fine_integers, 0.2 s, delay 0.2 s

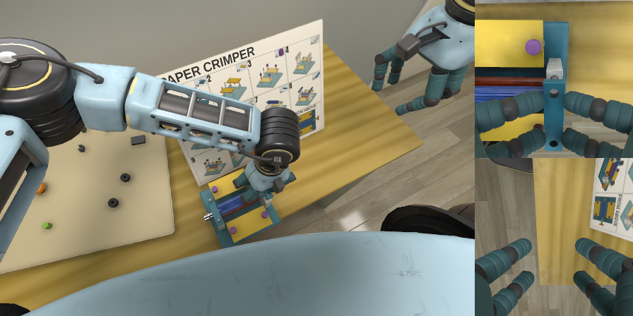R 323 -343 305, 0 0 -100, 97 24 0, 40, tips 19 -28 131, 19 28 131, -19 28 131, -19 -28 132. L 280 -114 88, 0 0 -100, 22 -98 0, 12, tips 19 14 108, 19 -14 108, -19 -14 108, -19 14 108. Base. Head -13 63. Camera 114 -17 602, 44 -10 -89, -22 -98 0
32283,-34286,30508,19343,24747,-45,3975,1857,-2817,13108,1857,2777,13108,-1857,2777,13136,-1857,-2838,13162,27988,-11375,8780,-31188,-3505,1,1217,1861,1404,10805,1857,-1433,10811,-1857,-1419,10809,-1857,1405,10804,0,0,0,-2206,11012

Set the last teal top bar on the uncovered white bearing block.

32285,-34279,30510,19342,24747,-43,3957,1857,-2821,13104,1857,2786,13103,-1857,2786,13130,-1857,-2846,13156,28005,-11332,7193,-31199,-3517,-8,0,1860,1334,10755,1857,-1084,10628,-1857,-1148,10631,-1857,1129,10626,9,-7,1,-2202,11011
